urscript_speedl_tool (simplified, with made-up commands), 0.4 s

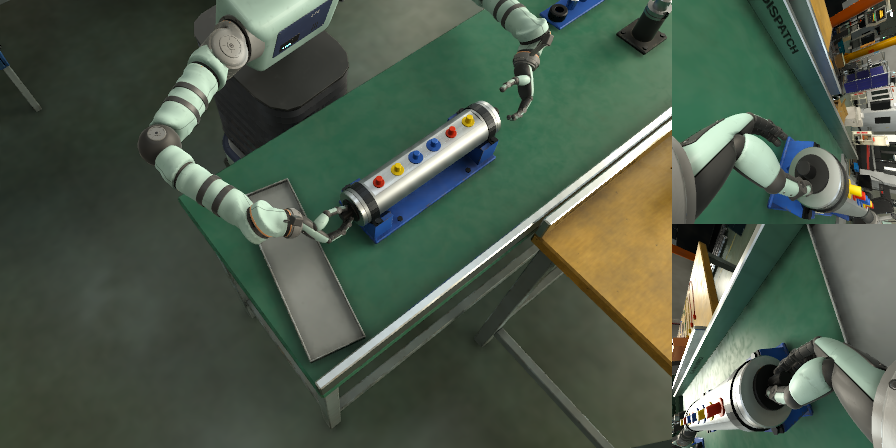R 2 1091 580, 80 0 60, 34 83 -45, 15, tips 13 24 104, 18 52 105, 3 53 105. L 408 1092 891, -72 -11 -68, -42 -71 56, 62, tips 12 -2 105, 17 -76 106, 3 -76 105. Base. Camera 1178, -2 89 45, 100 2 0

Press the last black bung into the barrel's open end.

right: speedl(in_tool([0.000, -0.001, -0.040, 0.00, 0.00, 0.00]), a=5)
right: rq_move(184)
right: set_thumb([0.000, -0.010, 0.001])
right: set_index([0.000, 0.011, 0.001])
right: set_middle([-0.001, 0.014, 0.001])
left: speedl(in_tool([0.000, 0.001, 0.000, 0.00, 0.00, 0.00]), a=5)
left: rq_move(60)
left: set_thumb([0.000, 0.000, 0.000])
left: set_index([0.000, 0.000, 0.000])
left: set_middle([0.000, 0.000, 0.000])
set_base([0.000, 0.000, 0.000])
